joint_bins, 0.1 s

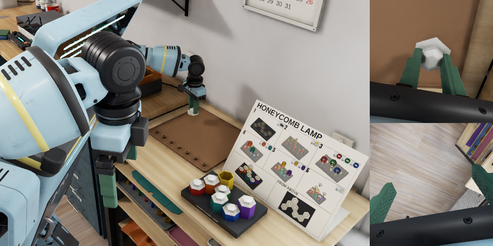R joints 11 139 53 98 -36 105 -134, 349 -254 500, 0 0 -100, 0 100 0, 110. L joints 97 90 -85 77 93 -78 28, 373 682 71, 1 0 -100, -66 75 -1, 27. Torso joints 433. Base. Camera 509 -712 927, -10 83 -55, 99 15 4

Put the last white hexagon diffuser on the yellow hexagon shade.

128 128 128 128 128 128 128 255 128 129 131 144 125 124 144 49 128 128 128 128
